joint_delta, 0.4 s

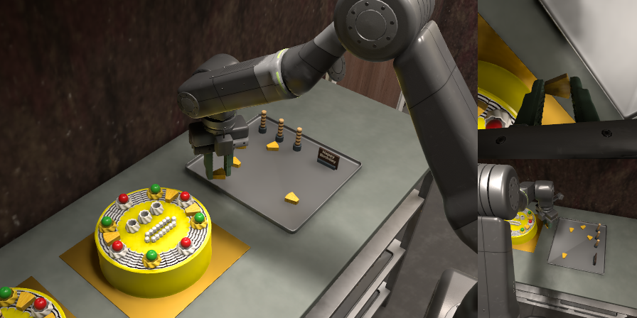R joints 0 50 71 0 59 40, 644 -65 101, 0 -1 -100, -64 -77 0, 28. Torso joints 438. Base. Camera 206 617 813, 38 -67 -64, -85 -52 3

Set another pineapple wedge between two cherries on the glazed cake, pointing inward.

R414443544504518759499
